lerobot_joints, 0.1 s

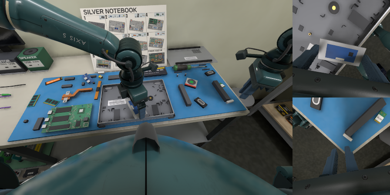R joints 99 77 -99 111 -88 90 -32, 398 -372 98, 0 0 -100, 92 -39 0, 17. L joints 116 18 -120 114 -74 62 24, 363 40 74, 0 0 -100, -89 -47 0, 99. Torso joints 370. Base. Head 0 52. Camera 105 0 441, 62 0 -78, 0 -100 0
{"right_j1.pos": 99.4, "right_j2.pos": 76.7, "right_j3.pos": -98.5, "right_j4.pos": 111.4, "right_j5.pos": -87.6, "right_j6.pos": 89.8, "right_j7.pos": -32.5, "right_grip.pos": 16, "left_j1.pos": 116.1, "left_j2.pos": 17.6, "left_j3.pos": -119.5, "left_j4.pos": 114.3, "left_j5.pos": -73.8, "left_j6.pos": 61.8, "left_j7.pos": 23.8, "left_grip.pos": 90, "t1.pos": 370.1, "forward.pos": 0.0, "left.pos": 0.0, "turn_left.pos": 0.0, "pan.pos": -0.1, "tilt.pos": 51.5}

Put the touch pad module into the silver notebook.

{"right_j1.pos": 99.4, "right_j2.pos": 76.7, "right_j3.pos": -98.5, "right_j4.pos": 111.4, "right_j5.pos": -87.6, "right_j6.pos": 89.8, "right_j7.pos": -32.5, "right_grip.pos": 16, "left_j1.pos": 114.3, "left_j2.pos": 18.5, "left_j3.pos": -117.7, "left_j4.pos": 114.3, "left_j5.pos": -75.3, "left_j6.pos": 63.7, "left_j7.pos": 6.9, "left_grip.pos": 79, "t1.pos": 370.1, "forward.pos": 0.0, "left.pos": 0.0, "turn_left.pos": 0.0, "pan.pos": -0.1, "tilt.pos": 51.5}
